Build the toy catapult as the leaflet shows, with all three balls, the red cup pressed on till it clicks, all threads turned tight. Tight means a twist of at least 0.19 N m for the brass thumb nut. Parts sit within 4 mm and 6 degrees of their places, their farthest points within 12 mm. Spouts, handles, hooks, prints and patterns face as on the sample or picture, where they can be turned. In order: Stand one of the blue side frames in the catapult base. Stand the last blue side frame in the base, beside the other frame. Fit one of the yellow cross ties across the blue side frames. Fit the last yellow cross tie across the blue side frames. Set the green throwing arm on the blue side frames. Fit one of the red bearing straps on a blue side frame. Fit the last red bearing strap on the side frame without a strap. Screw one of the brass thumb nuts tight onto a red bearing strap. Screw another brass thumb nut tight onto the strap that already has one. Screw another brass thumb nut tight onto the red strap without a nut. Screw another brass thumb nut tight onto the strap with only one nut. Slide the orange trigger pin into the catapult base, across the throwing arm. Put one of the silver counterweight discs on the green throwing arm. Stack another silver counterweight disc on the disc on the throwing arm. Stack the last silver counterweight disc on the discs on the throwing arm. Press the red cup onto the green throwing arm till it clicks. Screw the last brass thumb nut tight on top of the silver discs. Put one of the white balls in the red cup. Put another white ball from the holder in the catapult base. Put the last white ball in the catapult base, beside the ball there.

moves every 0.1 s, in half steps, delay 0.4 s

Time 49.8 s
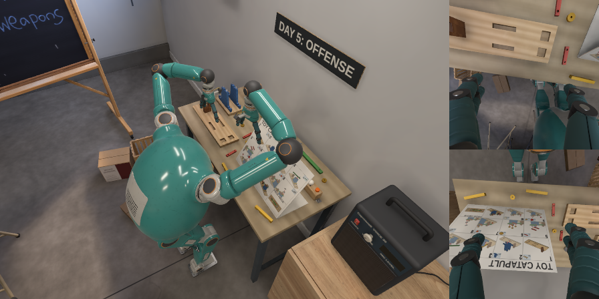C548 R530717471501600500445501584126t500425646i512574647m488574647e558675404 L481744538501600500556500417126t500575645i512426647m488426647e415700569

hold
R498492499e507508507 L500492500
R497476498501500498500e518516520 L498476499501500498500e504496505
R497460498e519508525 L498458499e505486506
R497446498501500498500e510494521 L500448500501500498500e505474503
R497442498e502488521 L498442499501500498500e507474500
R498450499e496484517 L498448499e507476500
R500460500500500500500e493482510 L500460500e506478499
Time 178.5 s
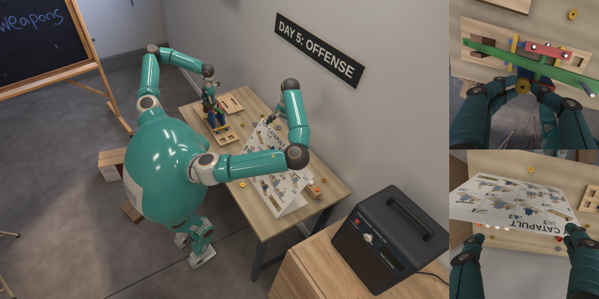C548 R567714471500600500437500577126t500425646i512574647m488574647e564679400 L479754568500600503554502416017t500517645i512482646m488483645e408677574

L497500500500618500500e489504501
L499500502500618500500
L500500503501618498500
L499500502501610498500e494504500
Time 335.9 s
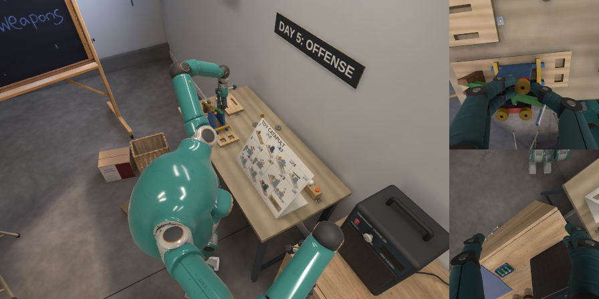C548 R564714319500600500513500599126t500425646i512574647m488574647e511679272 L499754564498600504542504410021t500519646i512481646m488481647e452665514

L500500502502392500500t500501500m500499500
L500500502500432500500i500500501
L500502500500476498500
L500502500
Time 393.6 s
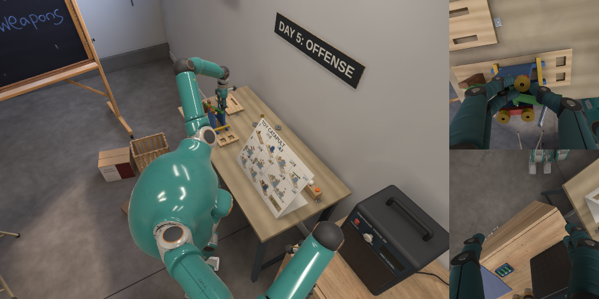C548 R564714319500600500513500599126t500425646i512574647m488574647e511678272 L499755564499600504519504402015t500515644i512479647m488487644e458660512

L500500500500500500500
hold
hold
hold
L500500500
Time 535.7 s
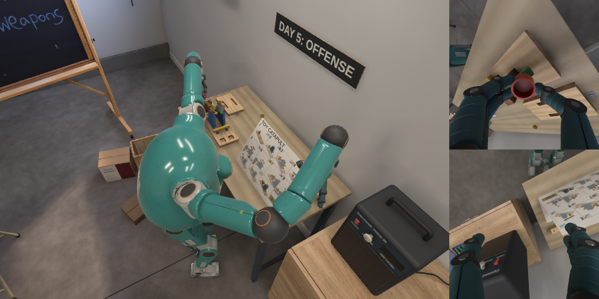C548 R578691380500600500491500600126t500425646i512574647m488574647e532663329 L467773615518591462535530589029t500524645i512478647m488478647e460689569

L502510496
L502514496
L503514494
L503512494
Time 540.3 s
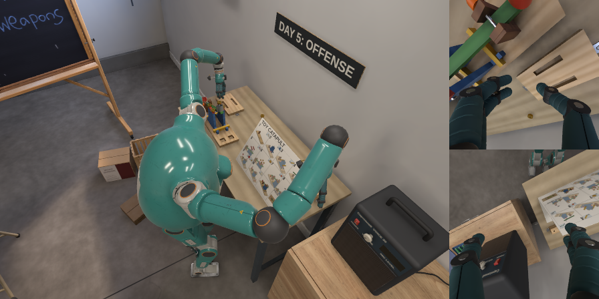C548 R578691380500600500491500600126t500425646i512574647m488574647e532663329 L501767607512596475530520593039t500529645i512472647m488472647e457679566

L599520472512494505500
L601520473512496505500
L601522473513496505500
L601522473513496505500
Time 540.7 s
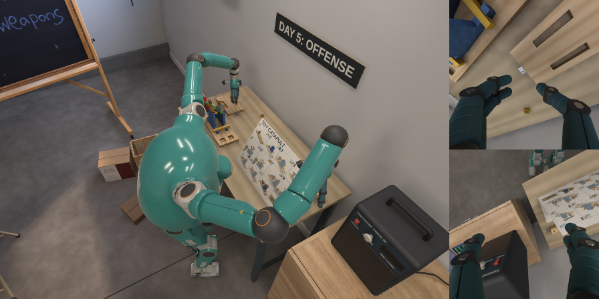C548 R578691380500600500491500600126t500425646i512574647m488574647e532663329 L523772602508598483527515595039t500529645i512472647m488472647e466685568

L597522474512496505500
L585528477510496505500
L568534481508498503500
L539536490506498503500
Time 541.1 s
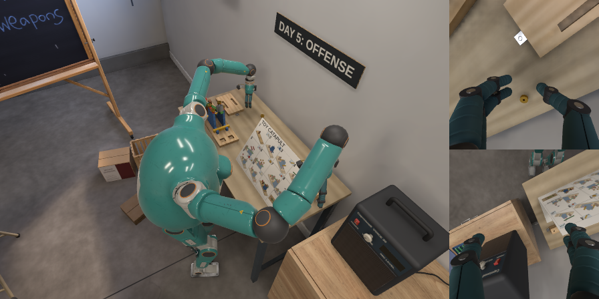C548 R578691380500600500491500600126t500425646i512574647m488574647e532663329 L545776596504600492523507597039t500529645i512472647m488472647e479696569

L514532498
L502520500
hold
L498502500
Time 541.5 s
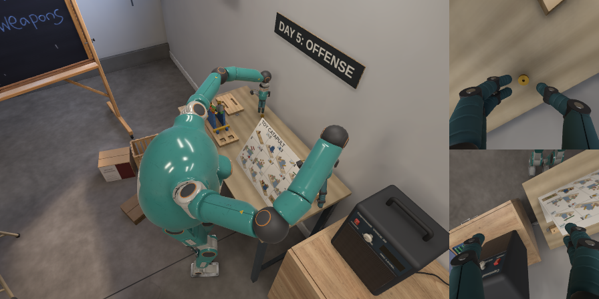C548 R578691380500600500491500600126t500425646i512574647m488574647e532663329 L564782591500600499520501598039t500529645i512472647m488472647e496705565

hold
Lt500496500i500504500m500504500
L500510502i500504499m500503499
L500520502t500487496i500511497m500510497
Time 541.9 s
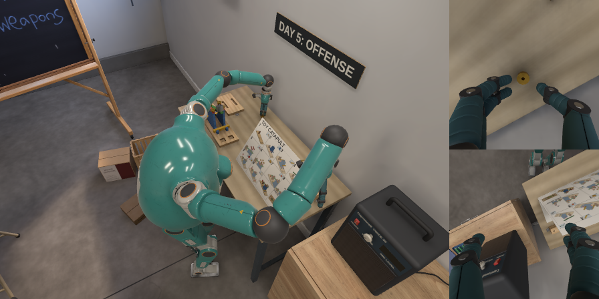C548 R578691380500600500491500600126t500425646i512574647m488574647e532663329 L566787591500600500519500598039t500529645i512472647m488472647e499708564

L500526500t500497499i500503499m500503499
L500528500t500489497i500509498m500509498
L500526500t500505503i500497502m500497502
L500520500t500505502
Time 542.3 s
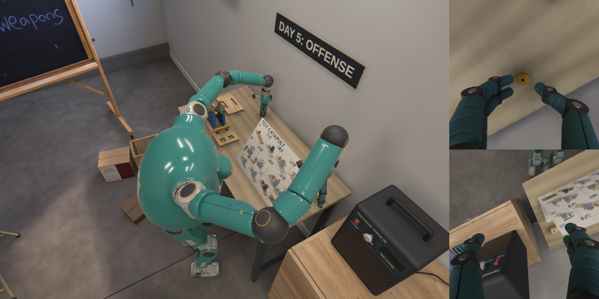C548 R578691380500600500491500600126t500425646i512574647m488574647e532663329 L565788591500600500519500598033t500525645i512476646m488475646e499709564

L500512500t500507502i500494502
Li500497500
hold
hold
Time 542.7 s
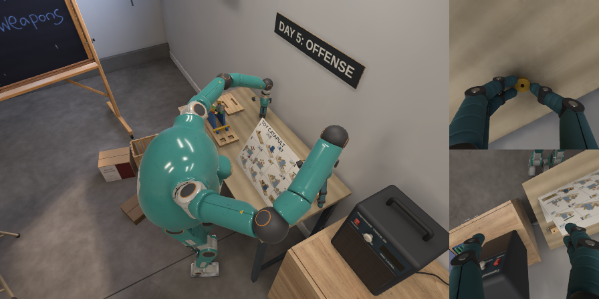C548 R578691380500600500491500600126t500425646i512574647m488574647e532663329 L565794591500600500519500598023t500520644i512480646m488480646e500712563

Lt500497500i500504500m500504500
Lt500496500m500505500
Li500505500
Lt500496500i500505500m500505500
Lt500496500i500505500m500505500
Lt500496500i500505500m500505500
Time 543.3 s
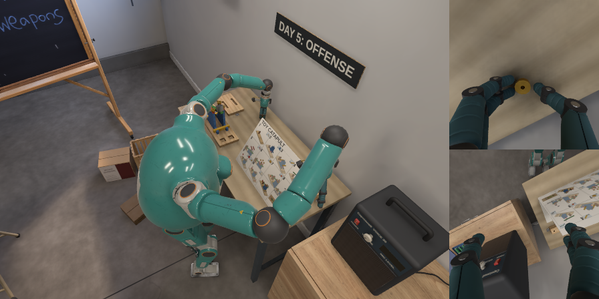C548 R578691380500600500491500600126t500425646i512574647m488574647e532663329 L565795591500600500519500598029t500524645i512477646m488478647e501713563

Lt500501500i500499500m500502500
Lt500496499i500503499m500503499
Lt500492497i500506498m500505498
Lt500488496i500509497m500507497
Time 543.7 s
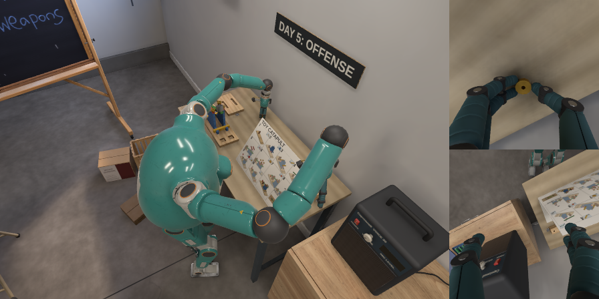C548 R578691380500600500491500600126t500425646i512574647m488574647e532663329 L565794591500600500519500598020t500520645i512482647m488483647e501712563

Li500508497m500507497
Li500508497m500508497
hold
hold
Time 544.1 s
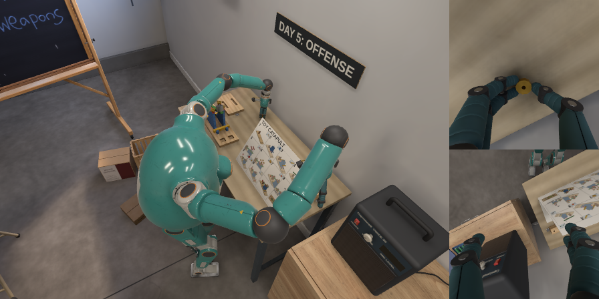C548 R578691380500600500491500600126t500425646i512574647m488574647e532663329 L565794591500600500519500598018t500519645i512483647m488484647e501712563

hold
Le494512501
Le492522503
Le490526503
Le492526501
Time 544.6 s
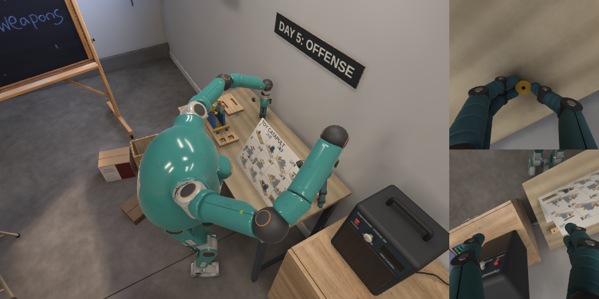C548 R578691380500600500491500600126t500425646i512574647m488574647e532663329 L565795591500600500519500598017t500518645i512484646m488484646e501712563

Le492526499
Le494526497
Le494526497
Le494528495
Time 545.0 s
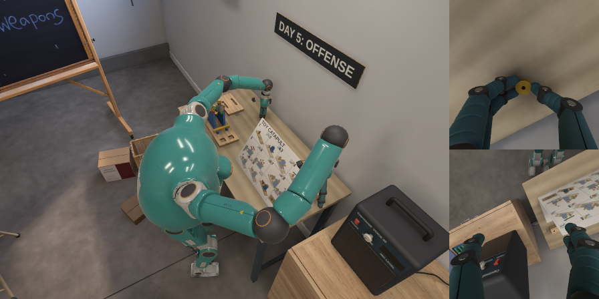C548 R578692380500600500491500600126t500425646i512574647m488574647e532663329 L565795591500600500520500598017t500518645i512484646m488484646e499716564

Le496528496
Le496528496
Le499530494
L500492502
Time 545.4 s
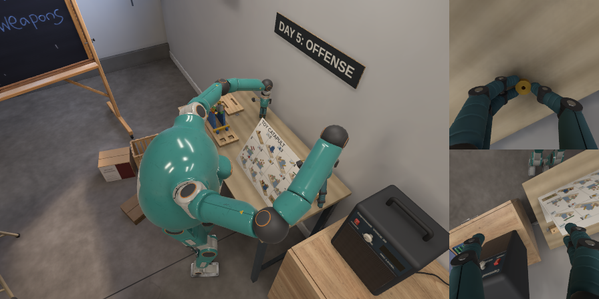C548 R578691380500600500491500600126t500425646i512574647m488574647e532663329 L565795591500600500520500598017t500518645i512484646m488484646e498721563

L500476502
L492454497498496498500e481484512
L475436489496486498500e457476522
L455436485494476497500
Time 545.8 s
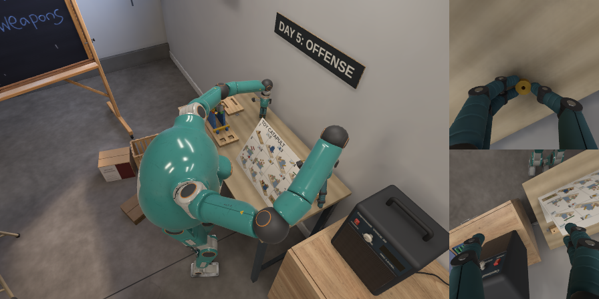C548 R578691380500600500491500600126t500425646i512574647m488574647e532663329 L565795591500600500519500598017t500518645i512484646m488484646e497728562

L442444482490470497500
L436452479488468497500
L434454479488466499500
L436456477488466501500e424446512
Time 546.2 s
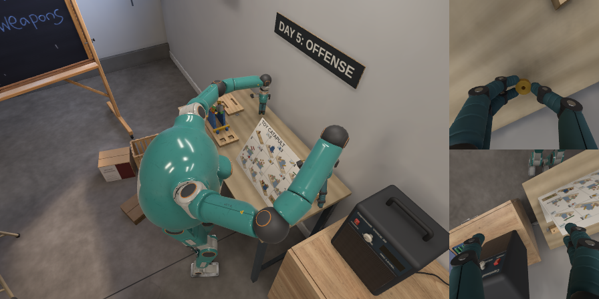C548 R578691380500600500491500600126t500425646i512574647m488574647e532663329 L562784590501600498512501599017t500518645i512484646m488484646e492725565

L440458479488468499500e435450509
L444460482488470499500e437462505
Re502504498 L444466480488470501500e439482502
Re496496498 L444454480488470501500e436494499
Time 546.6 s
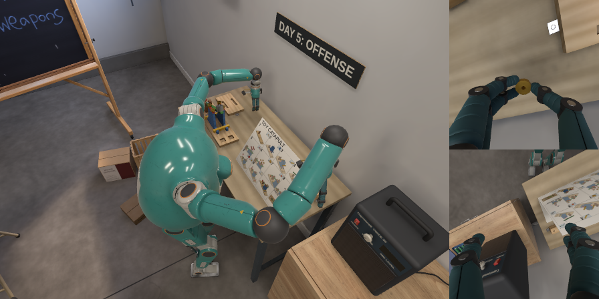C548 R578691380500600500491500600126t500425646i512574647m488574647e532663329 L548774585504600492488509599017t500518645i512484646m488484646e475714571

Re500500498 L438460479488470503500e434508497
L436458479488468503500
L436454479488466503500
L436452479485466504500
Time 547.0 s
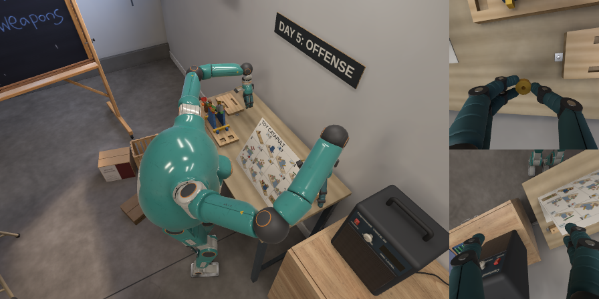C548 R578691380500600500491500600126t500425646i512574647m488574647e532663329 L536764580508599485466517593017t500518645i512484646m488484646e461706572

L434452479485468504500
L436454479485468504500e447510486
L434454477485468506500e443490484
L436454477485468506500e442476482
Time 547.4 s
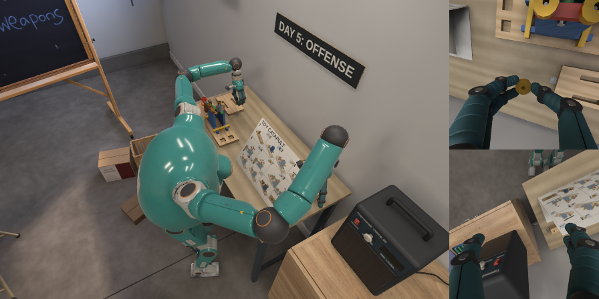C548 R578691380500600500491500600126t500425646i512574647m488574647e532663329 L522755575511597478444524579017t500518645i512484646m488484646e446710570

L436454477485468506500e438468477
L436454477485468506500e436472473
L440464474483470508500
L447476472485472508500
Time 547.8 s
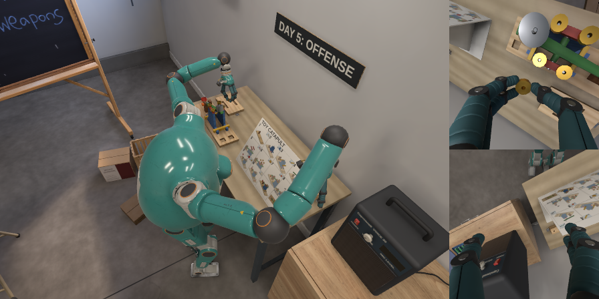C548 R578692380499600500491500600126t500425646i512574647m488574647e533663329 L508745570514595471426530561017t500518645i512484646m488484646e433713567

L467500474489482505500
L488520481494492501500
L501520490498498502500
hold
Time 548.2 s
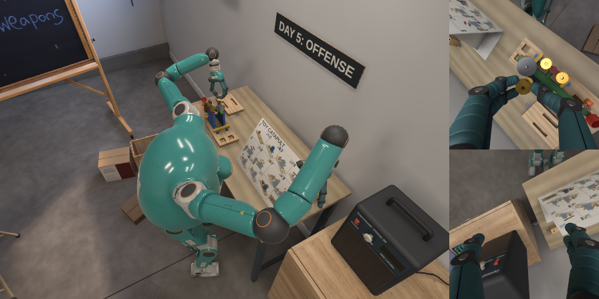C548 R578691380500600500491500600126t500425646i512574647m488574647e533664329 L495736564517592464413531538017t500518645i512484646m488484646e420708562

hold
L500500500
hold
L502500496
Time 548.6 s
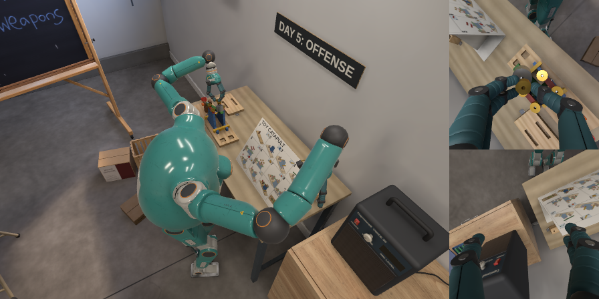C548 R578691380500600500491500600126t500425646i512574647m488574647e533664329 L492739561518591462410531531017t500518645i512484646m488484646e415710559

L505500494
L504500496500502500500
L502502498
L502506498
L502510496
L503512494
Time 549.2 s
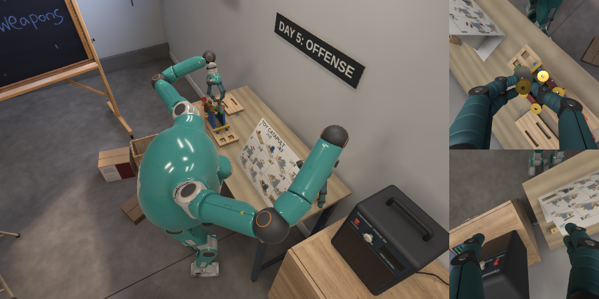C548 R578691380500600500491500600126t500425646i512574647m488574647e533664329 L492739560518591462410531531017t500518645i512484646m488484646e415710559

L503512494
L503512494
L503512494502502498500
L502508498508534485500
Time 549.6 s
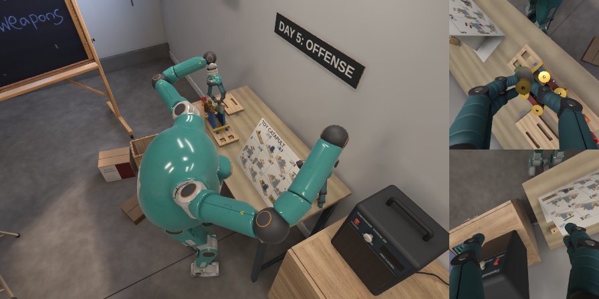C548 R578691380500600500491500600126t500425646i512574647m488574647e533664329 L493740560517591462410531532017t500518645i512484646m488484646e415710559

L500504500516576467500
L500502500520598460500e504524500
Re496494500 L500500500521602458500e502512500
L500500500521604456500e500500500
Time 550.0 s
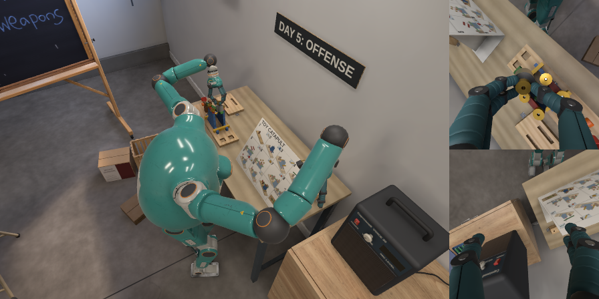C548 R578691380500600500491500600126t500425646i512574647m488574647e533664329 L494743558518591462411531533017t500518645i512484646m488484646e415711559

L500502500521602456500e502506500
L500502500523604456500e496502498
L500500500523604456500e498504498
L500500500521602458500e500500500
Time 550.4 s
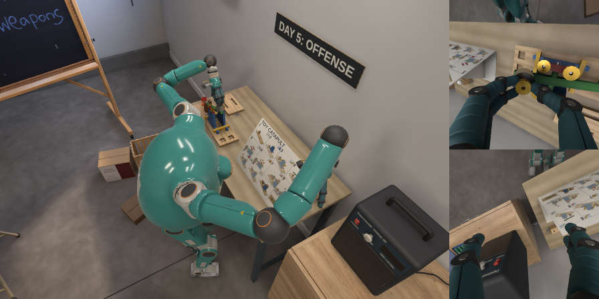C548 R578692380500600500491500600126t500425646i512574647m488574647e532663329 L494743558518591463460541582017t500518645i512484646m488485646e416716559

L500500502521604458500e498500500
L500502502521604456500e500500500
L500502500523604456500e502504500
L500500500523604456500e502506500
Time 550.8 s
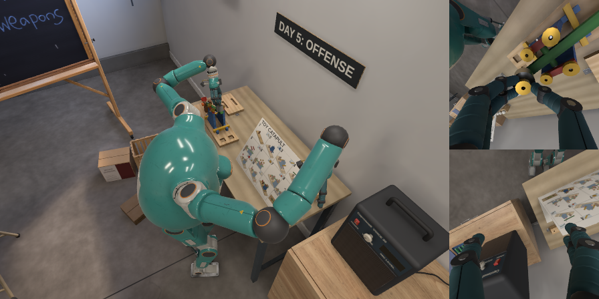C548 R578692380499600500491500600126t500425646i512574647m488574647e532663329 L494743558519591463541526587017t500518645i512484646m488484646e416717559

L500502500521602456500e496498498
L500502502521604456500e500502500
L500500502521604456500e500498500
L500500502521604456500e500500500
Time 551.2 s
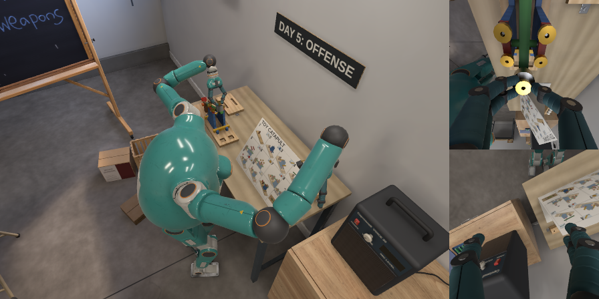C548 R578691380500600500491500600126t500425646i512574647m488574647e532663329 L494743558520591463594493533017t500518645i512484646m488484646e416717559

L500502500523604456500e500498500
L500500500523604454500e500498500
L500502500521604456500e504498502
L500502502521604458500e502496502
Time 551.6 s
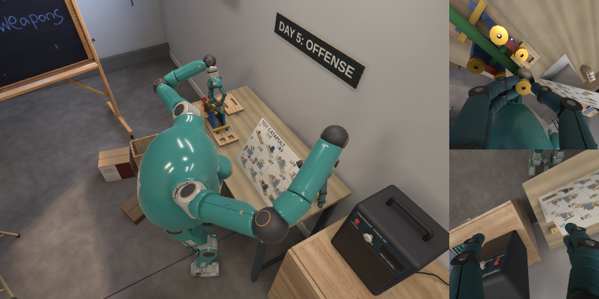C548 R578691380500600500491500600126t500425646i512574647m488574647e532663329 L494743558520590462583464457017t500518645i512485646m488485646e416717559

L500500502521604456500e506498503
L500502500521602456500e500498500
L500502500521604456500e502510500
L500500502521604456500e506504503
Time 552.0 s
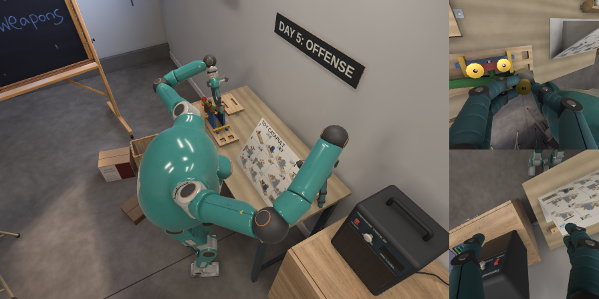C548 R578691380500600500491500600126t500425646i512574647m488574647e532663329 L494743558519590461514458410017t500519645i512485646m488485646e416717559

L500502502521602458500t500492497i500504499m500504499e508508503
L500500500515568471500t500491497m500505499
L500502500505528487500m500504499
Li500505498m500505498
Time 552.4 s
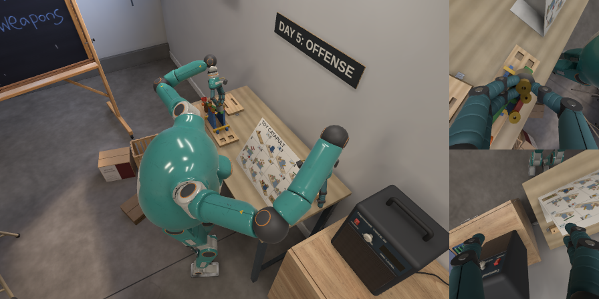C548 R578691380500600500491500600126t500425646i512574647m488574647e532663329 L494743558518590461436481426017t500519645i512485646m488485646e416717559

Lt500490496i500506498m500506498
Lt500491497
L502500500500496502500t500497499i500502500m500502500
L502500500497490506500t500501500i500499500m500499500
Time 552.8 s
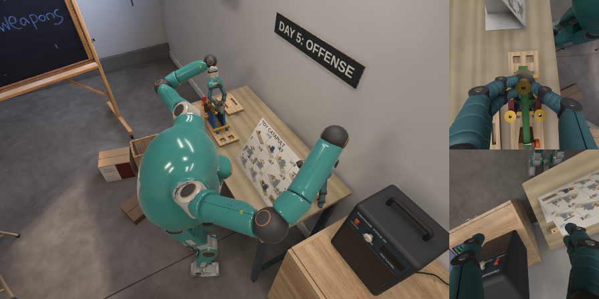C548 R578691380500600500491500600126t500425646i512574647m488574647e532663329 L494743558518591462406504466017t500519645i512484646m488484646e417719559

L500500500494458515500t500502500i500498500m500498500
L496498500489418529500t500503500i500497500m500497500e475470489
L496496498484396539500i500497500
L500496498479392542500
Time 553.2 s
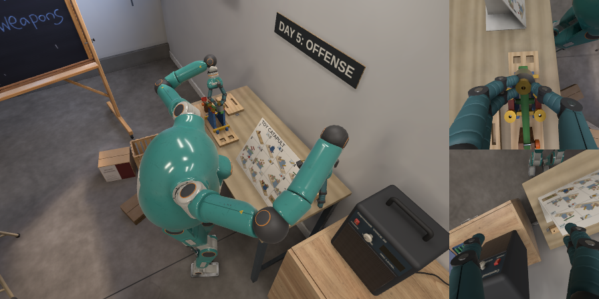C548 R578691380500600500491500600126t500425646i512574647m488574647e532663329 L494743558518591462407503464018t500519645i512483647m488484647e417719559

L502498500479394544500t500499500m500498500e490450497
L504500500479396542500t500499500i500499500m500498500
L504500500479396542500t500499500e502478500
L502500500479398542500t500501500e510506505
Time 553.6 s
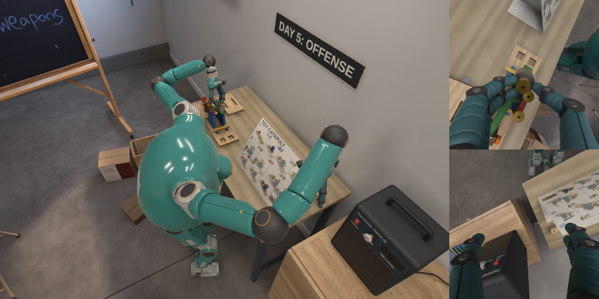C548 R578691380500600500491500600126t500425646i512574647m488574647e532663329 L494743558520591464446480418024t500522645i512481647m488481647e414713558

L502500500479398544500t500501500e508506505
L502500502479398544500e508502505
L502500502479396544500e508508505
L502500502479394544500e502500502
